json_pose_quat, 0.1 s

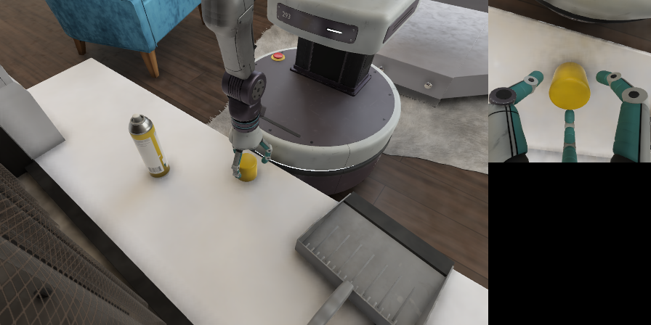R 348 19 48, 1 -1 -100, 28 96 -1, 76, tips 0 -44 123, 39 22 123, -39 22 123. Camera 689 322 597, -47 -43 -77, -64 77 -4
{"arm": {"position": [0.348, 0.019, 0.048], "rotation": [0.004, 0.139, 0.990, -0.007], "gripper": 0.076, "thumb": [0.000, -0.044, 0.123], "index": [0.039, 0.022, 0.123], "middle": [-0.039, 0.022, 0.123]}}

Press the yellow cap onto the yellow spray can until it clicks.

{"arm": {"position": [0.348, 0.019, 0.030], "rotation": [0.005, 0.139, 0.990, -0.005], "index": [0.039, 0.023, 0.123], "middle": [-0.039, 0.023, 0.123]}}
